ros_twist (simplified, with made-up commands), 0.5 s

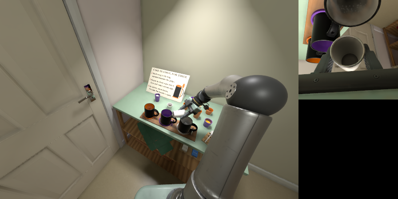R 482 -83 161, -3 62 -78, -100 -5 0, 52. Camera 18 147 667, 78 -2 -62, -3 -100 0

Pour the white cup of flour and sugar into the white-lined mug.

twist: {linear: {x: 0.157, y: 0.130, z: 0.020}, angular: {x: -0.66, y: -0.10, z: 0.33}}
gripper: {position: 0.042}
